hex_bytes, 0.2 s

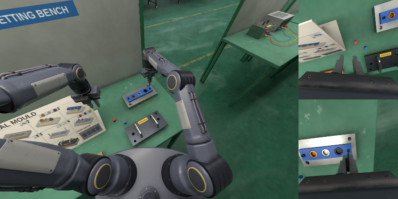R 2 602 603, 0 100 0, 86 0 51, 5. L -290 499 317, 0 100 0, 98 0 20, 24. Base. Head 0 54. Camera 731, 0 81 58, 100 0 0

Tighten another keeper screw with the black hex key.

7FF800845800800800FFF800800800800800800C71800800800800800
